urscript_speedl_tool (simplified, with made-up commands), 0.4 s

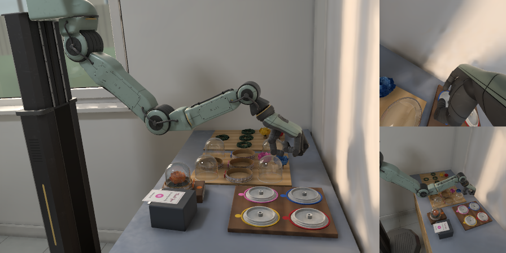R 305 434 1073, 0 100 -1, 94 -1 -34, 13, tips 22 34 129, 23 79 130, 8 52 90, -13 48 80. Base. Camera 550, -2 27 96, 100 8 0

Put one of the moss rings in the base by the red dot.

speedl(in_tool([0.195, -0.126, 0.015, 0.00, 0.00, -0.32]), a=5)
rq_move(226)
set_thumb([0.000, 0.000, 0.000])
set_index([0.000, 0.000, 0.000])
set_middle([0.000, 0.000, 0.000])
set_ring([0.000, 0.000, 0.000])
set_base([0.000, 0.000, 0.000])
